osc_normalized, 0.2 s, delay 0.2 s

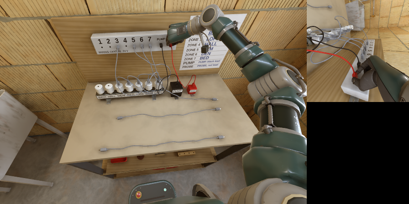R 727 -199 288, 72 4 -69, -5 100 1, 2, tips 18 34 124, 16 58 126, 6 45 63, -10 43 56, -22 41 51. Base. Head -9 52. Camera 125 -15 585, 61 -9 -79, -15 -99 0

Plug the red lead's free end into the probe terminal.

[-0.006, 0.001, 0.004, 0.000, 0.000, 0.000, 0.85, 0.001, -0.009, 0.000, -0.001, 0.020, -0.004, 0.000, 0.000, 0.000, 0.000, 0.000, 0.000, 0.000, 0.000, 0.000, 0.002, 0.000, 0.000, 0.000, 0.000]
